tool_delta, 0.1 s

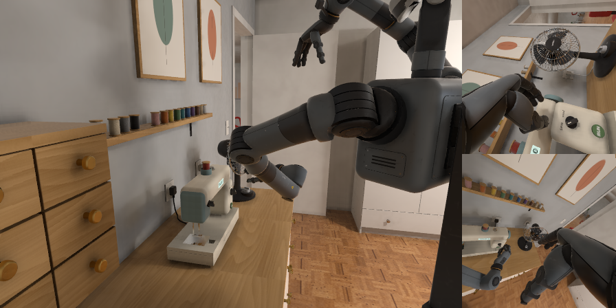R 273 -96 1045, 0 100 0, -51 0 86, 96, tips 17 -13 122, 29 106 124, 6 107 125, -18 107 121. L 75 353 1166, -85 47 24, 10 59 -80, 31, tips 17 -23 123, 26 -70 125, 6 -70 124, -13 -40 67. Camera 585, 0 22 98, 100 1 0

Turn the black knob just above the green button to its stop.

R500500500 L518518517513491507501t500500500i500500500r500500500
